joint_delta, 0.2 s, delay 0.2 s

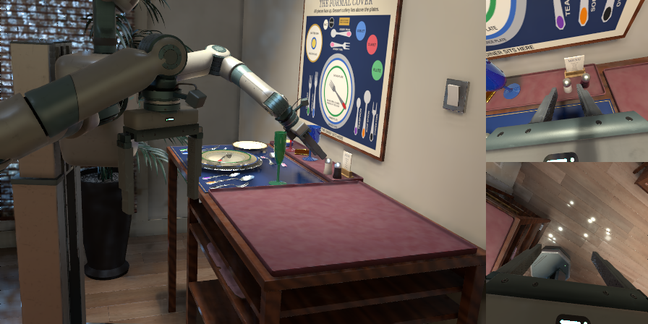R joints 108 105 -79 130 -74 115 -103, 274 -551 222, 0 0 -100, -77 -64 0, 128. L joints 104 53 -124 106 42 -57 91, 745 398 87, 68 19 -71, 27 -96 0, 50. Torso joints 656. Base. Camera 380 -1439 532, 4 97 -26, 100 -3 4

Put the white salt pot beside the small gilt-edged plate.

R500501499501499499499500 L445463499401485562500500 T501 B500500500
